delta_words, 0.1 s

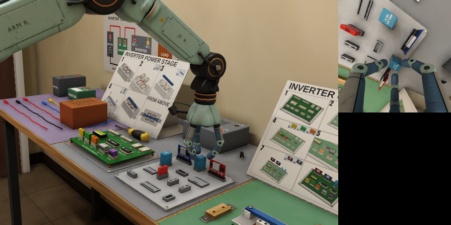R 108 391 953, -1 100 0, 75 1 67, 36, tips 0 -26 146, 22 13 146, -22 13 147. Base. Camera 451, 1 28 96, 100 -5 0

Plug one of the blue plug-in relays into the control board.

R down 8 close 1t500500500i499500500m500500500 B500500500
